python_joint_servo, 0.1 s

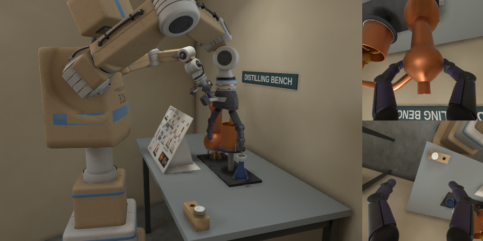R joints 129 32 -124 101 -72 28 40, 405 -282 300, 0 0 -100, -41 91 0, 117, tips 0 -67 146, 0 66 147. L joints 109 49 -101 90 -67 -8 37, 559 356 302, 53 -4 -85, 6 100 0, 73, tips 0 46 146, 0 -43 147. Torso joints 498. Base. Camera 166 -1046 525, 14 97 -21, 99 -15 -1
right.servo_j([2.259, 0.551, -2.167, 1.767, -1.255, 0.497, 0.704])
right.gripper.move(0.117)
right.move_thumb(0.000, -0.067, 0.146)
right.move_index(0.000, 0.066, 0.147)
left.servo_j([1.900, 0.848, -1.756, 1.563, -1.170, -0.136, 0.643])
left.gripper.move(0.073)
left.move_thumb(0.000, 0.046, 0.146)
left.move_index(0.000, -0.043, 0.147)
torso.move(0.498)
base.move(0.000, 0.000, 0.000)

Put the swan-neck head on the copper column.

right.servo_j([2.250, 0.564, -2.164, 1.797, -1.240, 0.467, 0.711])
right.gripper.move(0.101)
right.move_thumb(0.000, -0.054, 0.146)
right.move_index(0.000, 0.055, 0.147)
left.servo_j([1.897, 0.848, -1.757, 1.561, -1.168, -0.135, 0.640])
left.gripper.move(0.059)
left.move_thumb(0.000, 0.033, 0.145)
left.move_index(0.000, -0.023, 0.144)
base.move(0.000, 0.000, 0.001)
